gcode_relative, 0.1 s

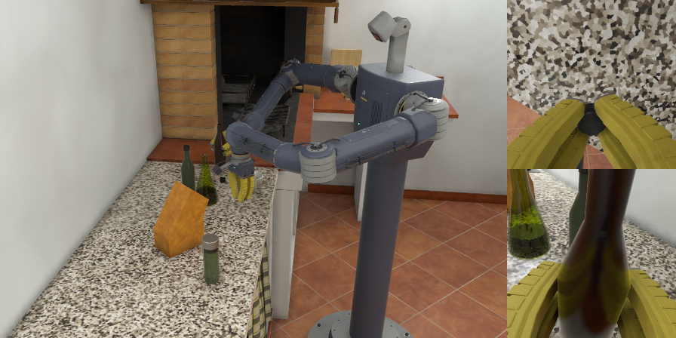R 559 -416 120, 85 46 -24, 47 -88 -1, 48. L 596 -20 92, -1 0 -100, 27 -96 0, 7. Camera 1109 1441 932, -32 -85 -42, -93 36 0

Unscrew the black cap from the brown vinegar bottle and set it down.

T1 G91 G1 X11.8 Y-6.8 Z-5.6 A0.0 B-0.1 C0.5 S38.5
T2 G91 G1 X1.1 Y2.8 Z-7.9 A0.1 B-0.5 C-2.6 S0.6
